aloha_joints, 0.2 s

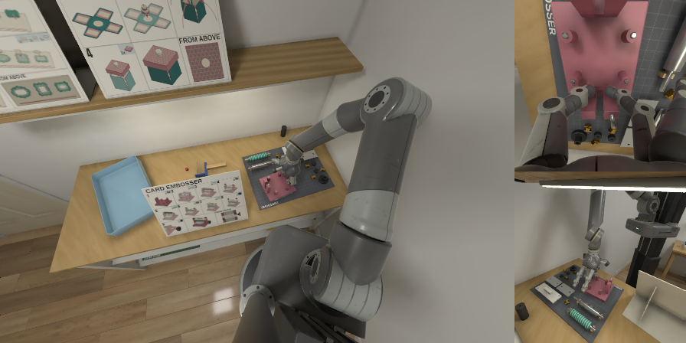R joints 1 57 28 112 -67 32 22, 499 190 77, 0 0 -100, 76 65 0, 16, tips 0 -21 176, 30 124 157, 0 19 178, -30 125 157. Torso joints 926. Base. Head 20 61. Camera 0 182 977, 46 17 -87, 35 -94 0
[0.025, 0.995, 0.493, 1.946, -1.165, 0.552, 0.377, 0.11, 0.000, -0.021, 0.176, 0.030, 0.124, 0.157, 0.000, 0.019, 0.178, -0.030, 0.125, 0.157, 0.926, 0.000, 0.000, 0.000, 0.353, 1.058]

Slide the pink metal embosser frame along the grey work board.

[0.052, 0.999, 0.492, 1.934, -1.161, 0.562, 0.343, 0.11, 0.000, -0.021, 0.177, 0.030, 0.124, 0.157, 0.000, 0.018, 0.178, -0.030, 0.125, 0.157, 0.926, 0.000, 0.000, 0.000, 0.352, 1.058]
